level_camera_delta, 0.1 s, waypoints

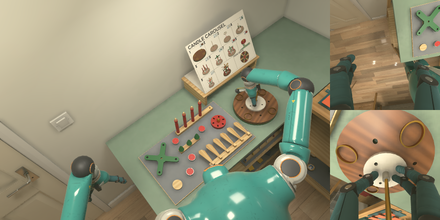R 335 1225 855, 25 97 -2, 5 1 100, 33, tips 0 -23 145, 12 32 147, -12 23 147. L -373 971 312, -1 100 0, 92 1 38, 126, tips 0 75 145, 12 -74 147, -12 -74 147. Base. Camera 1286, -12 82 56, 99 14 0

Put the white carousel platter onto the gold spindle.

R500499500501500499499t500500500i500496500m500501500 L500501500500500499500 B500500500
